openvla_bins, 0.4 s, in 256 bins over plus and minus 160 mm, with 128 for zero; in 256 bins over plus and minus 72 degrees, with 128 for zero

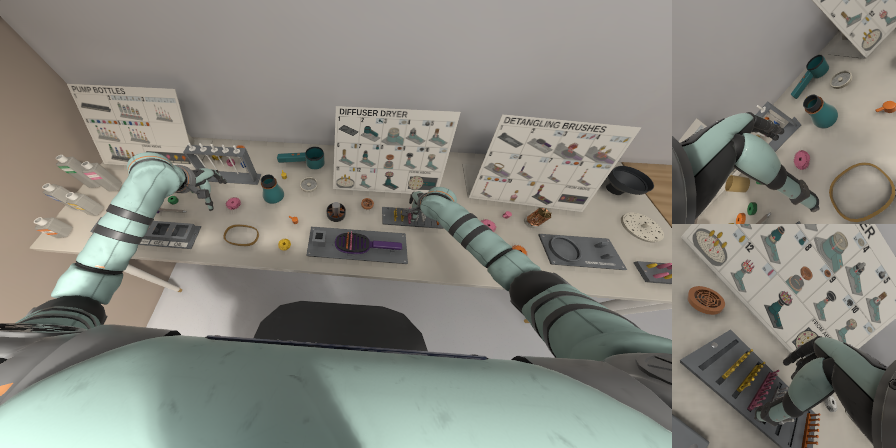R 273 -50 806, 0 50 86, 9 -86 50, 44, tips 12 0 105, 12 78 105, 5 37 62. L -349 -89 656, 0 52 85, -8 85 -52, 81, tips 13 10 103, 18 -89 104, 3 -89 105. Base. Camera 722, 0 -51 -86

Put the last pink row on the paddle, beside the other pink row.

128 129 130 128 128 128 139 128 128 128 128 128 128 128 128 128 128 128 128 128 128 128 255 128 128 128 128 128 128 128 128 128 128 128 128
